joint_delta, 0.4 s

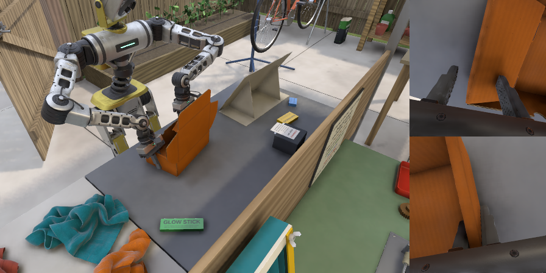R joints 80 43 -116 108 45 -54 76, 450 -166 822, 39 6 -92, 16 -99 0, 10. L joints 79 29 -99 112 70 -80 96, 378 71 887, 10 1 -99, 18 -98 1, 58. Torso joints 449. Base. Camera 1126 -660 1659, -50 58 -64, 75 66 0

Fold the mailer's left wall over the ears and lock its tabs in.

R482495497490468509518499 L456464427480270521588482 T499 B500500500
